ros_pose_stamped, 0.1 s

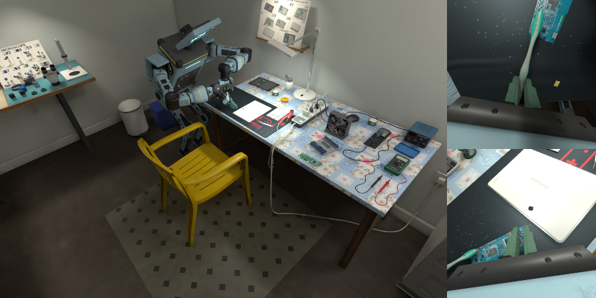R 593 -10 22, 45 48 -75, 71 -70 -1, 10. L 414 97 20, 0 1 -100, -46 -89 -1, 13. Base. Camera 1618 -1244 1035, -52 54 -66, 76 65 -6
right_pose: {position: {x: 0.5932, y: -0.0095, z: 0.0215}, orientation: {x: -0.864, y: -0.360, z: -0.321, w: 0.141}}
right_gripper: {position: 0.0096}
left_pose: {position: {x: 0.4141, y: 0.0973, z: 0.0199}, orientation: {x: -0.972, y: 0.235, z: -0.001, w: 0.004}}
left_gripper: {position: 0.0127}
base: {forward: 0.0000, left: 0.0000, turn_left: 0.000}

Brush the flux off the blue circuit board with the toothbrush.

right_pose: {position: {x: 0.5927, y: -0.0102, z: 0.0185}, orientation: {x: -0.866, y: -0.360, z: -0.318, w: 0.140}}
right_gripper: {position: 0.0098}
left_pose: {position: {x: 0.4267, y: 0.0891, z: 0.0179}, orientation: {x: -0.972, y: 0.234, z: 0.002, w: 0.004}}
left_gripper: {position: 0.0000}
base: {forward: 0.0000, left: 0.0002, turn_left: 0.000}
